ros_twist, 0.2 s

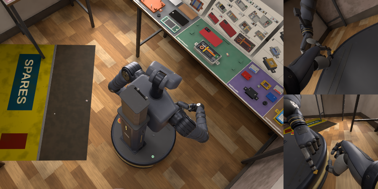R 300 -41 295, -65 15 -75, 17 98 5, 10, tips 17 29 106, 18 64 108, 7 43 75, -10 40 66, -21 39 60. L 212 -27 274, 14 -15 -98, -71 67 -20, 0, tips 32 -78 94, 29 -110 122, 5 -40 64, -10 -38 58, -22 -38 55. Base. Camera -400 -314 2164, 29 27 -92, 74 -67 4

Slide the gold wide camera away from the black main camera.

right_twist: {linear: {x: 0.000, y: 0.000, z: 0.000}, angular: {x: 0.00, y: 0.00, z: 0.00}}
right_gripper: {position: 0.011}
right_thumb: {thumb_x: 0.000, thumb_y: 0.000, thumb_z: 0.000}
right_index: {index_x: 0.000, index_y: 0.000, index_z: 0.000}
right_middle: {middle_x: 0.000, middle_y: 0.000, middle_z: 0.000}
right_ring: {ring_x: 0.000, ring_y: 0.000, ring_z: 0.000}
right_little: {little_x: 0.000, little_y: 0.000, little_z: 0.000}
left_twist: {linear: {x: -0.002, y: -0.008, z: -0.040}, angular: {x: 0.03, y: -0.07, z: -0.02}}
left_gripper: {position: 0.000}
left_thumb: {thumb_x: 0.000, thumb_y: 0.000, thumb_z: 0.000}
left_index: {index_x: 0.000, index_y: 0.000, index_z: 0.000}
left_middle: {middle_x: 0.000, middle_y: 0.000, middle_z: 0.000}
left_ring: {ring_x: 0.000, ring_y: 0.000, ring_z: 0.000}
left_little: {little_x: 0.000, little_y: 0.000, little_z: 0.000}
cmd_vel: {linear: {x: 0.000, y: 0.000}, angular: {z: 0.00}}
